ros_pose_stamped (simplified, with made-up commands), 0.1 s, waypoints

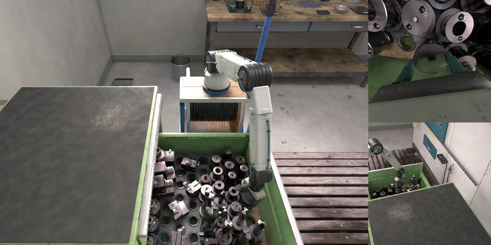R 866 111 93, 0 0 -100, -92 -40 0, 74. Camera 1404 -226 1185, -71 0 -71, 0 100 0
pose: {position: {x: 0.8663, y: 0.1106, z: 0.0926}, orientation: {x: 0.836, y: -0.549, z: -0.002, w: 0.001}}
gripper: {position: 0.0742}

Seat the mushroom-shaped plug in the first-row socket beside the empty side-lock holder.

pose: {position: {x: 0.8669, y: 0.1099, z: 0.0840}, orientation: {x: 0.810, y: -0.587, z: -0.002, w: 0.001}}
gripper: {position: 0.0637}
